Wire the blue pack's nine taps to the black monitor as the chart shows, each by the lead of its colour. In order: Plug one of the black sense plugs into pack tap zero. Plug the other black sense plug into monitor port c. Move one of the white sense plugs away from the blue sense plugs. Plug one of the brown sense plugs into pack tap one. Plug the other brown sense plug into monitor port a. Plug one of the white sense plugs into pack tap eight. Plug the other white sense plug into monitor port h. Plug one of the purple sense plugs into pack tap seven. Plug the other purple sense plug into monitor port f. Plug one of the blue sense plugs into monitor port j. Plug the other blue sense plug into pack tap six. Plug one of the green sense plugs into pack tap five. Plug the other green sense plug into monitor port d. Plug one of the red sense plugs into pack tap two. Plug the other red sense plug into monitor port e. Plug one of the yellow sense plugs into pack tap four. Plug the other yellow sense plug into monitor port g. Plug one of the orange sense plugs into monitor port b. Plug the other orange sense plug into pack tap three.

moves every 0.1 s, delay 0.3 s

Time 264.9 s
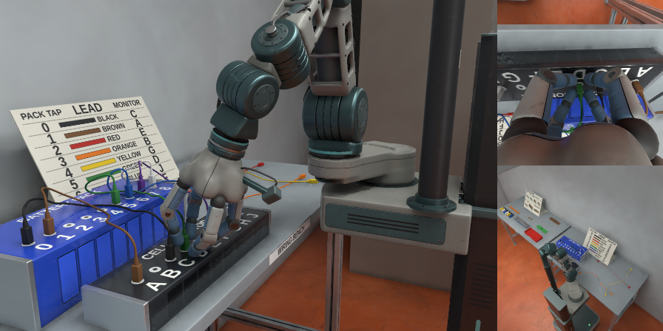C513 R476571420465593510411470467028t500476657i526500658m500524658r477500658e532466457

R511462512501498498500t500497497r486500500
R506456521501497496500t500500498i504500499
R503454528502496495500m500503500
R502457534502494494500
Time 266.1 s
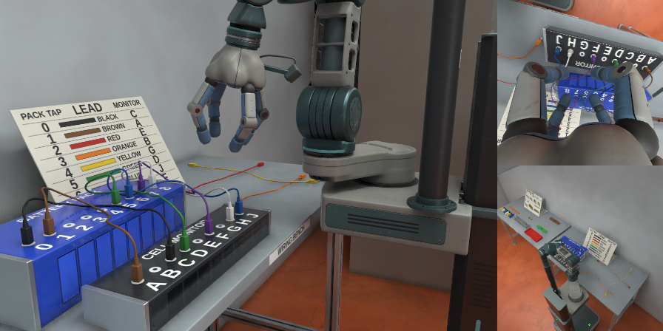C513 R488532451481598510416490447058t500461657i539500658m500538657r462500657e547462493

R504503557504493492500
R504504557505493492500
R504504557505493492500
R504505557504493492500
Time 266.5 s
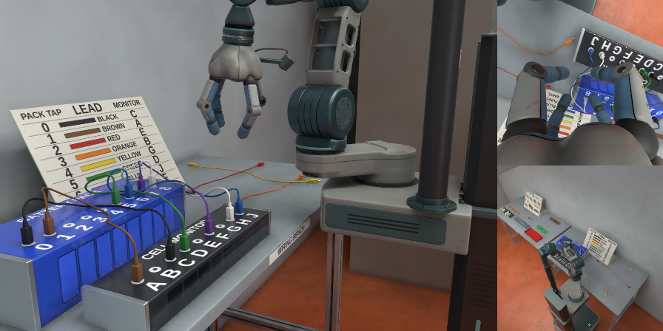C513 R490531475491599513422502438058t500461657i539500658m500538657r462500657e551464505

R505505557504493493500
R505504557505493493500
R505504556505493493500
R505504557505492492500
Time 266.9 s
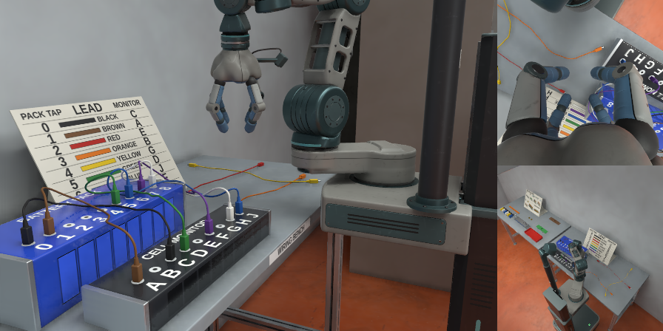C513 R492533499501598518430513430058t500461657i539500658m500538657r462500657e552464513

R506503557505492492500
R507502557505493493500
R507502556506492493500
R507501556506492492500
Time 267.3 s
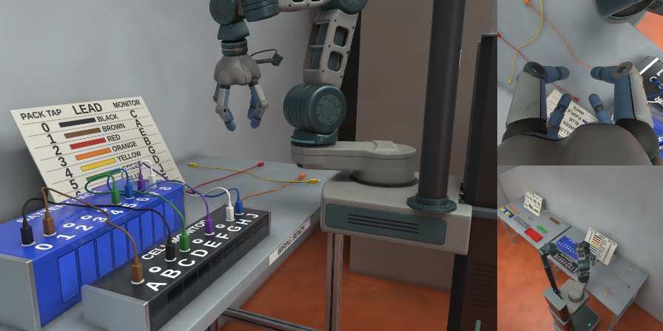C513 R495535523509597524440524423058t500461657i539500658m500538657r462500657e552463519

R507500556506492492500
R507499557506492492500
R508498557506492491500
R508499556506492491500
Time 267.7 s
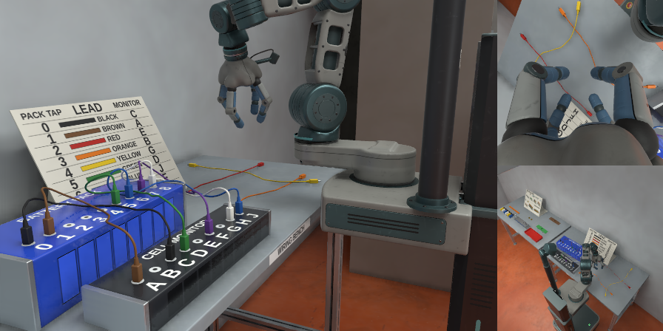C513 R498535546516594531453535419058t500461657i539500658m500538657r462500657e549462523

R508500556506491491500
R508501557506491491500
R507502557506492491500
R507505556506492490500
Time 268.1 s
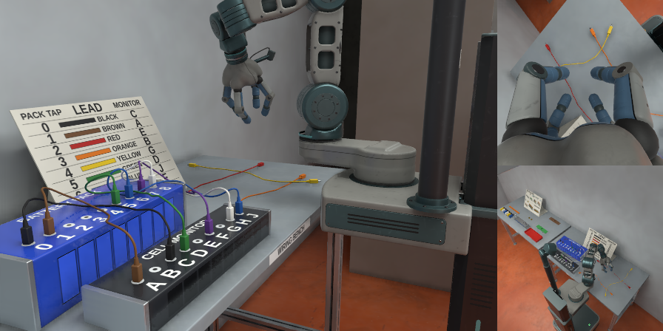C513 R502535570524589540468546417058t500461657i539500658m500538657r462500657e544461527

R507509555505491490500
R506516553505490490500
R506523550504490489500
R504532544503490488500
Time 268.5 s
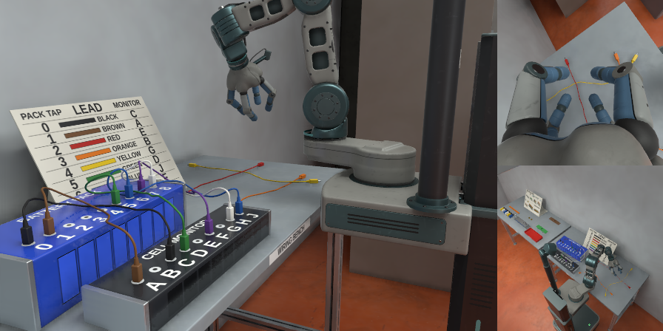C513 R505536594530582549485555418058t500461657i539500658m500538657r462500657e537462533

R503540538502489487500
R504546532501489487500
R504548526500490488500
R503549521500491489500
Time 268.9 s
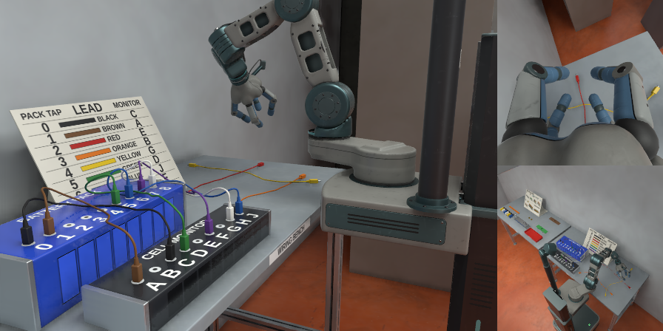C513 R508545615536574557506559420058t500461657i539500658m500538657r462500657e528466543

R503546517499492492500
R502540513499494494500
R502533510499496496500
R502525507
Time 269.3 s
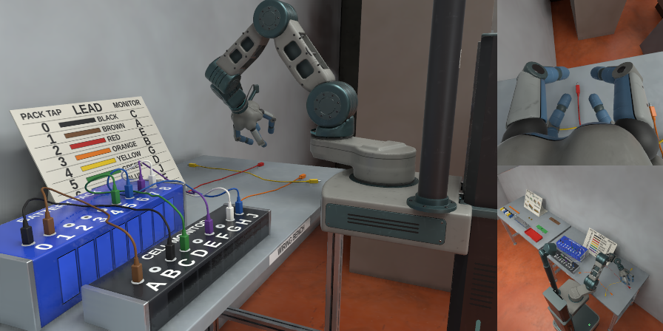C513 R509565627541567562528556422058t500461657i539500658m500538657r462500657e516476553

R501518505499499500500
R501511503499499500500
R501507501
hold
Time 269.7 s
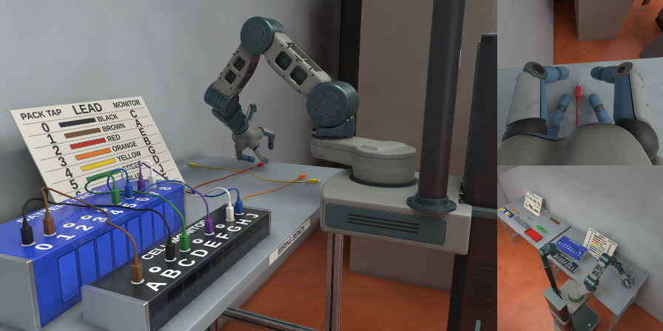C513 R510579631542565563536552423058t500461657i539500658m500538657r462500657e509484559

hold
R501501500500500499500t500502500i497500500m500498500r501500501
R500500500t500511500i488500500m500489500r510500501
R500499499t500511500i488500500r511500500
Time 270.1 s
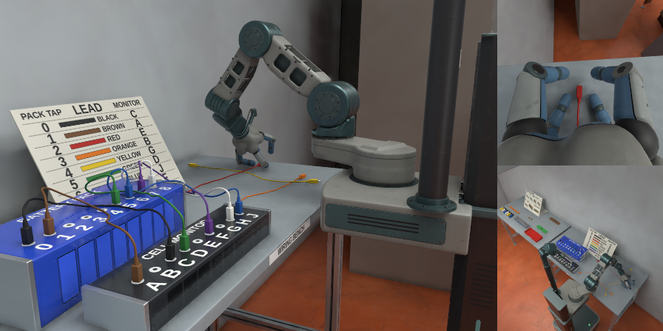C513 R510582632541565564536552423058t500461657i539500658m500538657r463500657e508486560

R500498499t500511500i489500500m500489500r506500500
R500497499t500505498i491500497m500491497r509500497
R499498500500501500500t500503500i497500500m500497500r503500500
R499498500t500505498i490500496m500491497r510500496
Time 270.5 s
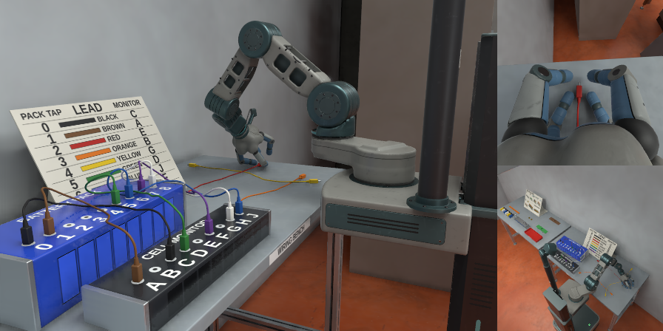C513 R510582632542565563537552423039t500471657i529500658m500529657r472500658e508486560

Rt500500501i501500501m500501501r499500501
R500503499t500504498i492500497m500493497r507500497
R500508499t500497501i504500502m500504502r496500502
R500510500t500499501i504500502
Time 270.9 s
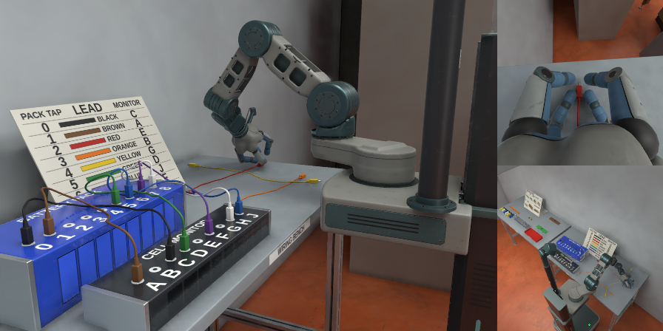C513 R510581632542565563536552422026t500476656i521500656m500522656r478500656e508486560

R500510500t500501502i500500502m500500502r500500502
R501508500
R501506500t500504500i496500500m500497501
Rt500505500i495500500m500503501r496500502
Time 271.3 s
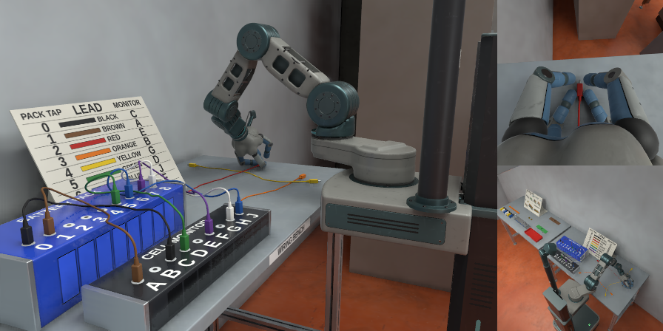C513 R510584631542565563536552422029t500475657i523500657m500523657r477500656e507488560

Rt500505500i495500500
Rt500505500
Rt500505500i495500500
Rt500505500i495500500
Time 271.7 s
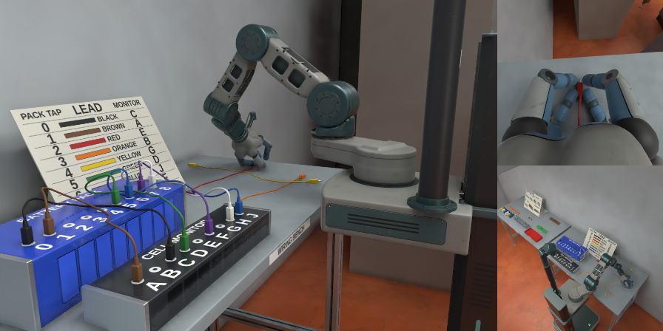C513 R510585631542565563536552423020t500480657i518500657m500520656r481500656e506488560

Rt500505500i495500500
Rt500505500i495500500
Rt500505500i495500500
Rt500506500i494500500
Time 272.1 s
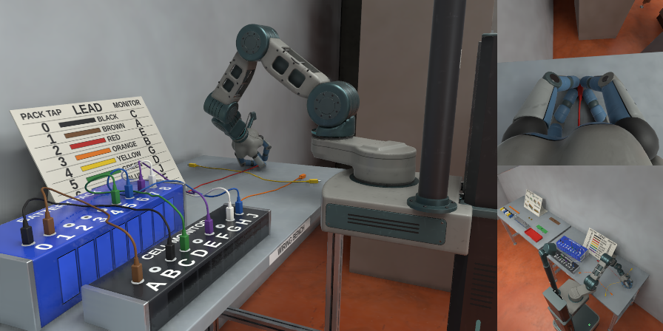C513 R510585631542565564536552423014t500486658i513500657m500520656r481500656e506488560

Rt500504498i495500497m500499500r501500500
Rt500510493i485500490m500489495r511500495
Rt500517488i474500481m500478488r522500488
R501503501t500522485i467500475m500471482r529500482
R500502501i469500476
